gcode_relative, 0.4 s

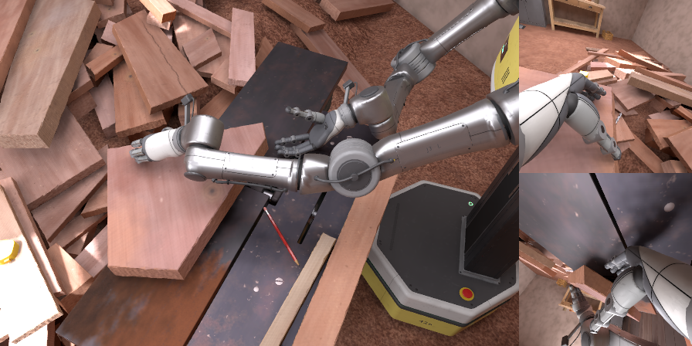R 599 200 864, 91 38 19, 12 20 -97, 104, tips 9 -10 133, 25 112 135, 7 113 135, -11 113 131. L 915 318 831, 43 -60 -68, -74 -66 11, 104, tips 9 10 133, 25 -112 135, 7 -113 135, -8 -116 130. Camera 415 952 1678, 19 -57 -79, -95 -32 0

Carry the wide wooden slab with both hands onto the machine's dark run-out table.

T1 G91 G1 X11.6 Y6.3 Z-0.6 A0.0 B-0.7 C0.0 S103.7
T2 G91 G1 X-0.1 Y0.1 Z0.0 A0.0 B0.1 C-0.1 S103.7
T2 M100 (ring) -2.9 2.6 0.0
